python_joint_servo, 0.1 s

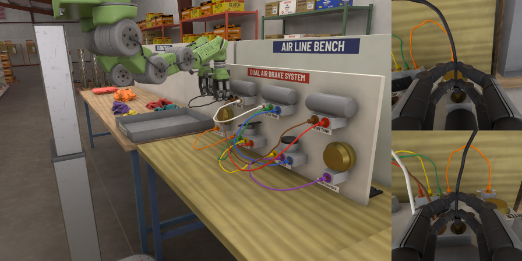R joints -28 49 38 17 45 -129 -14, 626 83 1089, 3 0 -100, 4 100 0, 0, tips 19 -7 149, 18 8 148, -18 8 149, -18 -9 149. L joints 6 26 68 15 53 -138 -52, 627 251 1090, 2 0 -100, 15 99 0, 0, tips 19 5 148, 18 -9 148, -18 -9 149, -18 8 149. Torso joints 797. Base. Camera -131 -1198 1360, 41 87 -28, 90 -44 -4
right.servo_j([-0.482, 0.856, 0.669, 0.302, 0.791, -2.248, -0.245])
right.gripper.move(0.000)
right.move_thumb(0.019, -0.007, 0.149)
right.move_index(0.018, 0.008, 0.148)
right.move_middle(-0.018, 0.008, 0.149)
right.move_ring(-0.018, -0.009, 0.149)
left.servo_j([0.097, 0.456, 1.181, 0.265, 0.917, -2.402, -0.904])
left.gripper.move(0.000)
left.move_thumb(0.019, 0.005, 0.148)
left.move_index(0.018, -0.009, 0.148)
left.move_middle(-0.018, -0.009, 0.149)
left.move_ring(-0.018, 0.008, 0.149)
torso.move(0.797)
base.move(0.000, 0.000, 0.000)

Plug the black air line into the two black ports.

right.servo_j([-0.480, 0.868, 0.654, 0.300, 0.787, -2.243, -0.250])
right.move_thumb(0.019, -0.005, 0.146)
right.move_index(0.018, 0.004, 0.144)
right.move_middle(-0.018, 0.003, 0.145)
right.move_ring(-0.018, -0.003, 0.145)
left.servo_j([0.097, 0.466, 1.170, 0.263, 0.915, -2.399, -0.906])
left.move_thumb(0.019, 0.000, 0.143)
left.move_index(0.018, 0.003, 0.140)
left.move_middle(-0.018, 0.003, 0.141)
left.move_ring(-0.018, -0.004, 0.141)
